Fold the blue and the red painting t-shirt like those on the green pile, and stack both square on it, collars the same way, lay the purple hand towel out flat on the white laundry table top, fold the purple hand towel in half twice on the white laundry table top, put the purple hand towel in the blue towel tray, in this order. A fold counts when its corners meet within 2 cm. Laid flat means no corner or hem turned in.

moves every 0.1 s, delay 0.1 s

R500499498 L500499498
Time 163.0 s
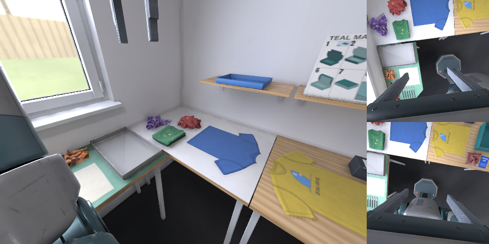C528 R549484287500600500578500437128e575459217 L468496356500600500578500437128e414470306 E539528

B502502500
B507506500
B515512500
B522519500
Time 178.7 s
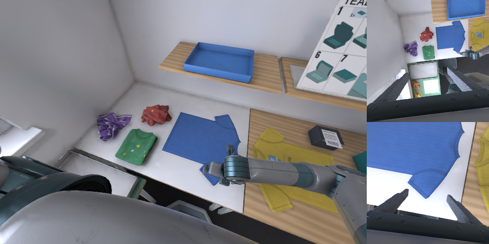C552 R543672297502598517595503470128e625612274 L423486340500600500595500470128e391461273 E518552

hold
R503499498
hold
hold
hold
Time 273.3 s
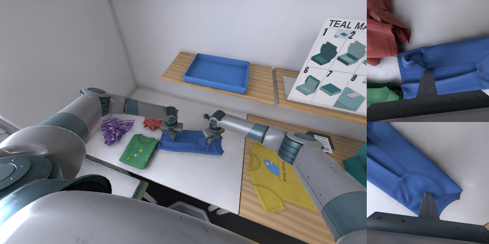C552 R545702359500600501590500544000e599605300 L483703367500600500599500488000e412594345 E518552

R509501489500504500500 L510500498500504500500
R510501488500504500500 L510500498500504500500
R510501486500505500500 L511500499500505500500
R510501485499505500500 L512500498500505500500
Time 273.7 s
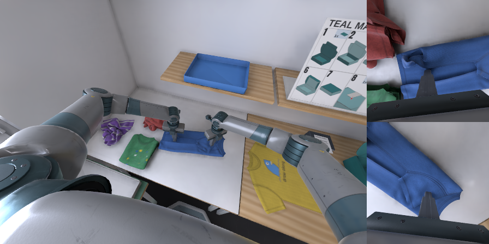C552 R547702357500600501592500540000e602605298 L485703366500600500599500484000e414594346 E518552

R510502484499507500500 L513500499500507500500
R510502483500507500500 L514500499500507500500
R511501481500509500500 L514500499500508500500
R511501478500509500500 L515500499500509500500
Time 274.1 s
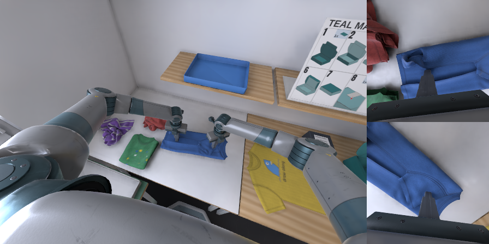C552 R550702352499600500594500534000e607606295 L489703366500600500597500477000e418594346 E518552

R510501476499511500500 L516500499500511500500
R509502475499512500500 L517501500500512500500
R508502473499513500500 L518501501500513500500
R507501471499514500500 L519500501500514500500
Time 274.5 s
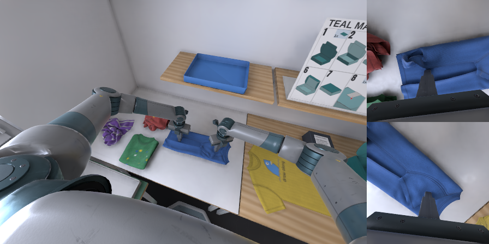C552 R553702346499600501597500522000e612607290 L494703367500600500594500467000e422595348 E518552

R505501470500515500500 L520500501500515500500
R504502469500516500500 L520500501500517500500
R501502467499518500500 L521500501501518500500
R499502466499519500500 L521500501501519499500
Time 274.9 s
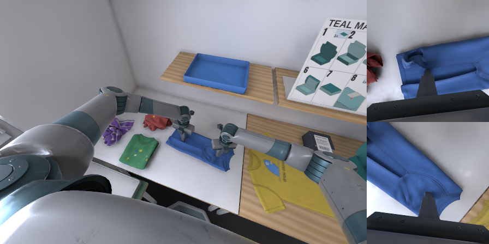C552 R555702337499600501600501506000e618610284 L500703367500600500587500451000e428595349 E518552

R496502465499520500500 L522500500500520499500
R493501465499520500500 L522500500500520500500
R490502465499521500500 L522500499500521500500
R488501466499522500500 L522500499500521500500
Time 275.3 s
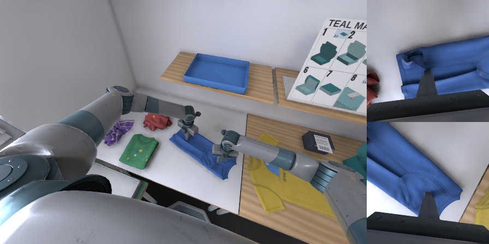C552 R554702326499600501599501484000e621614277 L507703368500600500574500433000e435595350 E518552

R484501467499522500500 L521500498500522500500
R482502467499522500500 L521500497501522500500
R479502469500522500500 L520500495501522500500
R477501470500522500500 L520500494500522499500
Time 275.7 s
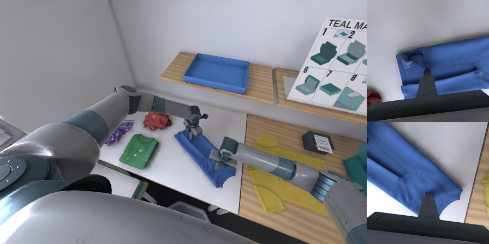C552 R549702316499600500592501460000e620619271 L514703368500600500555500417000e442595350 E518552

R475501472500522500500 L520500493500522499500
R474501474499521500500 L518500492500521499500
R474501477499521500500 L518500491500520500500
R474501479499520500500 L516500490500520500500
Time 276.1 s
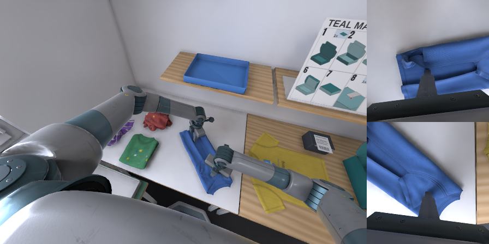C552 R542702307500600501579501438000e616626266 L521703366501600500533500406000e447595350 E518552

R474501480500519500500 L515500489500519500500
R474501482500518500500 L513500489500518500500
R474501484500517500500 L512500489500517500500
R475501486499516500500 L511500488500516500500
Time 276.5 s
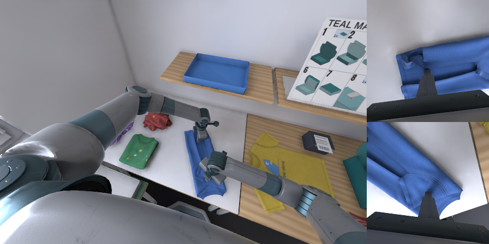C552 R533702301500600500563501423000e609633263 L526703363500600500511500401000e452595350 E518552

R477501488500515500500 L509500488500515499500
R478501489500514500500 L508500489500514499500
R480501490500513500500 L507500489500512500500
R480501492500512500500 L507501489500511500500
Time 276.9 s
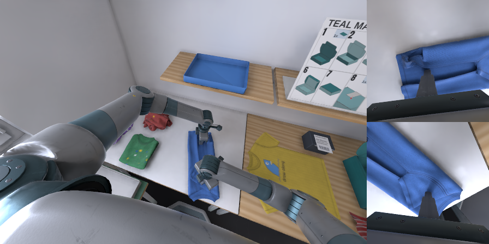C552 R526702297500600500549500413000e602638260 L529703360501600500493500400000e455595350 E518552

R482501493500511500500 L506501489500510500500
R484501493500510500500 L505500490500510500500
R485501494500509500500 L504500490500509500500
R486501495500508500500 L503501491500508500500
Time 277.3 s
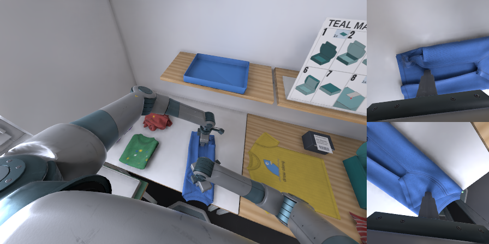C552 R520702295500600500537500407000e596642259 L532703357501600500481500402000e457595350 E518552

R487501495500507500500 L503501491500508500500
R488501496500507500500 L502500491500507500500
R490501496500506500500 L502500492500506500500
hold
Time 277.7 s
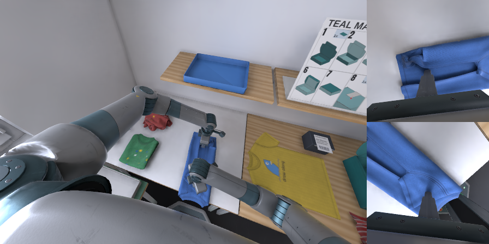C552 R516702294500600500529500404000e591644257 L533703354500600500472500404000e458595349 E518552

R497501498
hold
hold
R503497500500498500500 L500501499500500498500
R505493502500496501500 L500501499499500497500
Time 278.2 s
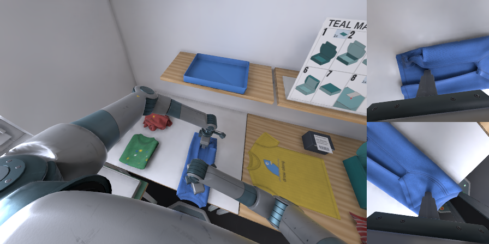C552 R514702293500600500526500403000e590645257 L533703353500600500469500405000e458595349 E518552

R508489504500494501500 L499500499499500496500
R509486505500494501500 L499500499498500496500
R509485505501493501500 L499500499499500496500
R509485505501493501500 L500500499499500496500
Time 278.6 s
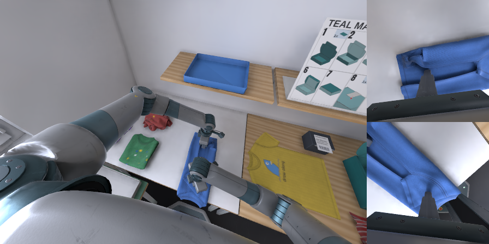C552 R516699294499600500531500405000e592644258 L533703353504600499469500405000e456595350 E518552

R510486505501492501500 L500500499499500496500
R510486505500492501500 L499500499499500496500
R511489506500491501500 L499500499498500496500
R511491507501490501500e516488510 L499500499498500496500
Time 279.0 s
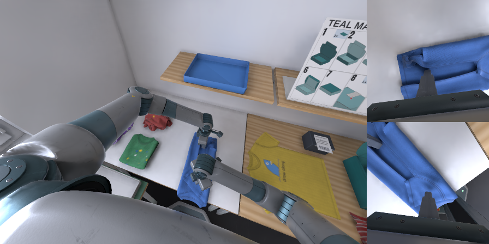C552 R519695296498600501539502408000e597641260 L533703353508600498469500405000e453596350 E518552

R512494507501489501500 L499500499498499496500
R513496507502489501500 L499500499499499496500
R514496508502488501500 L499500499499500496500
R516497508502487501500 L499500499499500496500
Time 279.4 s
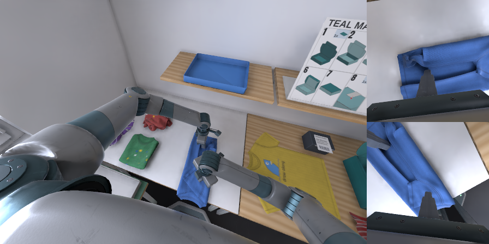C552 R523692299496600502550503413000e602637263 L533703353513599496469500405000e450596350 E518552

R517496509502486501500 L499500499499500496500
R518497509502485502500 L500500499499500496500
R519497509503483502500 L499500499498500496500
R520496510503482502500 L499500499498500496500
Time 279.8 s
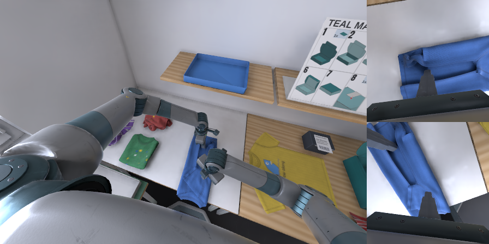C552 R529691302494600503563506423000e609633264 L533702353517598495469500405000e447597349 E518552

R521496509503482502500 L499500499498500496500
R522496511503481502510e526478503 L499500499499500496500
R522497511503480502506 L499500499499500496500
R522497512503479502500 L499500499499499495500
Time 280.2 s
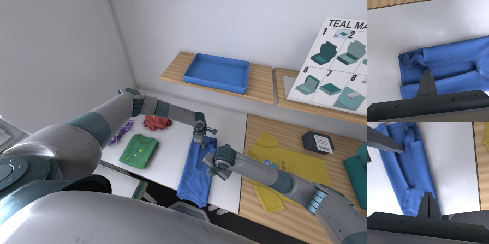C552 R536690306491599505578510438011e617627264 L533702353521597493468500405000e444597349 E518552

R522497511503479502500 L499500499499499495500
R522497512504478502505 L499500499499500496500
R521498513504477502500 L499500499499500496500
R520498515504477502500 L499500499498500496500
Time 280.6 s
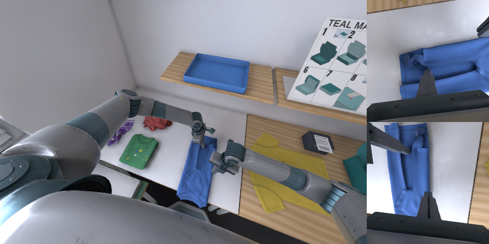C552 R543690310487599506590514459004e625620264 L533702353526596492469500405000e440598349 E518552

R518498515504476502500 L499500499498500496500
R517498517504476502500 L499500499498500496500
R515498518505476502500 L499500499499500496500
R512498520505476502504e510481509 L499500499499500496500
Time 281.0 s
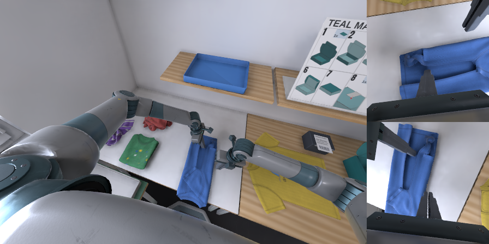C552 R549689315483598507598518486004e631614264 L533702353531595490468500405000e438599348 E518552

R511499520506476501500 L499500499499500496500
R509499521507476501503 L499500499499500496500
R509500521508476501500 L499500499499500496500
R509500520508477501500 L499500499499500496500
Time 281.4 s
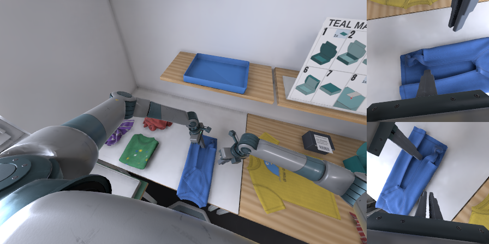C552 R553689322479598508597519515008e634608267 L533702353535593489468500405000e435600347 E518552

R509501520508477500500 L499500499499499497500
R508501520507478500500 L499500499499499497500
R507501520507479500500
R507501519507479501505
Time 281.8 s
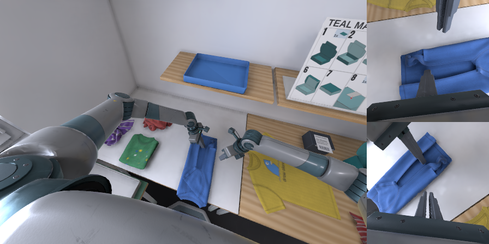C552 R556690329476597510589517542008e635604269 L533702353538592488469501405000e433601347 E518552

R507502518507480501500
R507502518507481501500
R506503517507482500500
R506503517507482500500
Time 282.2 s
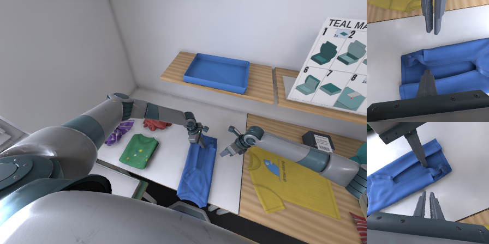C552 R559690336472595511576514563013e636602271 L533702353539591488469501405000e432601346 E518552

R505503516506483500500
R505503516506484500500
R505503515505485500500
R505504515505486500500e495496510
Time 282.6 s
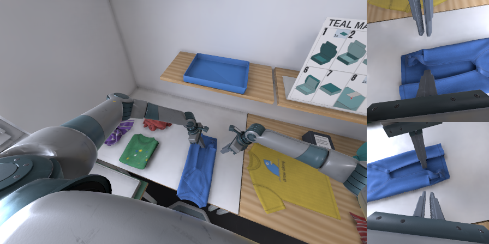C552 R561692341470594512561510578013e635601273 L533702353539591488469501405000e432601346 E518552

R505503514505487501500
R504503513504488501500
R504503512504489500500
R504503512504490500500
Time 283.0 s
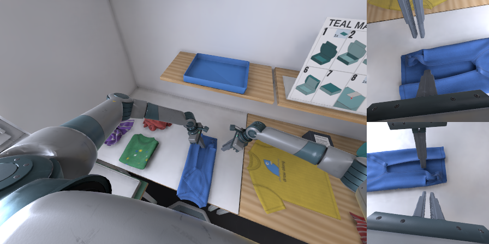C552 R563693346467594512548506588013e634600275 L533702353539591488469501405000e432601346 E518552

R504503511504491500500
R503502511503492500500
R503503510503492500500
R502503510502493500500
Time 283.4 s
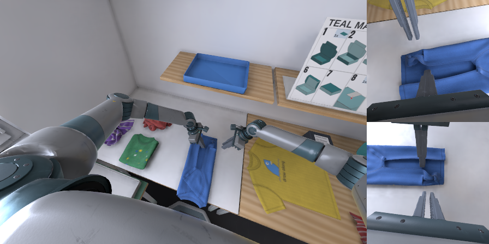C552 R564695350465593512538502593013e632600277 L533702353539591488469501405000e432601346 E518552

R501506510
R499509510501498500500
R497512510
R496513510
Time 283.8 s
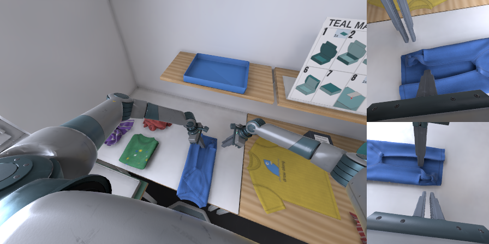C552 R564697354464593511532501595013e629601279 L533702353539591488469501405000e432601346 E518552

R496510508
hold
hold
hold
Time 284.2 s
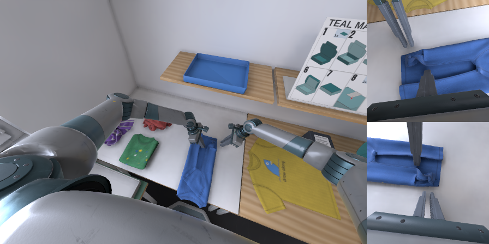C552 R563700357464593512532500595013e626603281 L533702353539591488469501405000e432601346 E518552

hold
R498499499
R497499500
R495499501
R495499501
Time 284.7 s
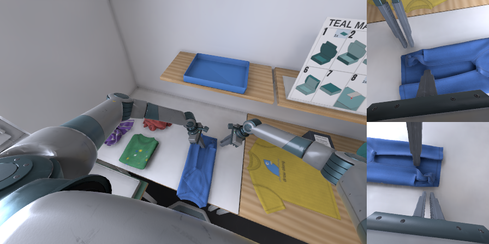C552 R563701357464593512532500595013e625603281 L533702353539591488469501405000e432601346 E518552

R494498501
R493498502
R491498503
R490498504
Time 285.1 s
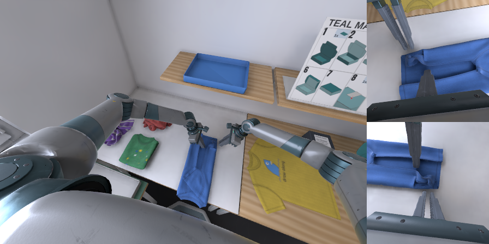C552 R561700358464593512532500595013e624604282 L533702353539591488469501405000e432601346 E518552

R489498504
R488498504
R487499505
R486499506
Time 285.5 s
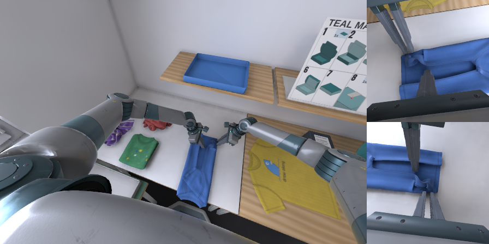C552 R558700360464593512532500595013e622604284 L533702353539591488469501405000e432601346 E518552

R485499507e487499512
R484499507
R484499508
R484499508
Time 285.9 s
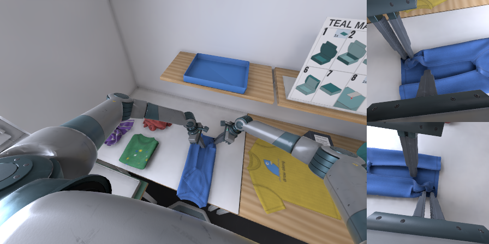C552 R553700362464593512532500595013e618604287 L533702353539591488469501405000e432601346 E518552

R485499508
R486499508
R486499508
R487499507
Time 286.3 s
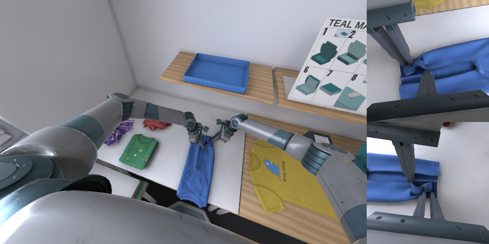C552 R548700365464593512532500595013e614605290 L533702353539591488469501405000e432601346 E518552

R489500506
R489500505
R491500505
R492499504
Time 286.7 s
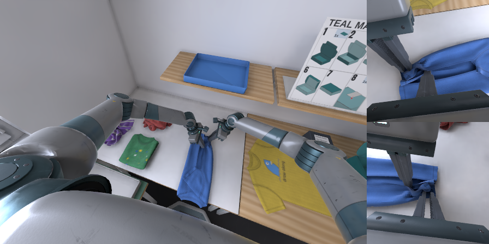C552 R544700367464593512532500595013e610605293 L533702353539591488469501405000e432601346 E518552

R493499504
R494499503
R495499502
R496499501
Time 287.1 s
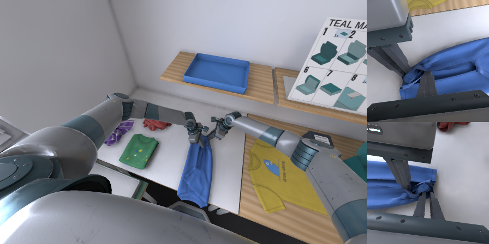C552 R541701369464593512532500595013e608606294 L533702353539591488469501405000e432601346 E518552

R497499501
hold
hold
hold
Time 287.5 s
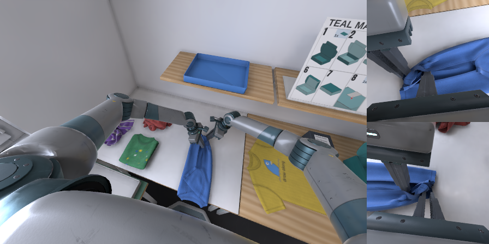C552 R540701370464593512532500595013e606606295 L533702353539591488469501405000e432601346 E518552

R498499498
R497499497
R497501497500499499500
R498503498
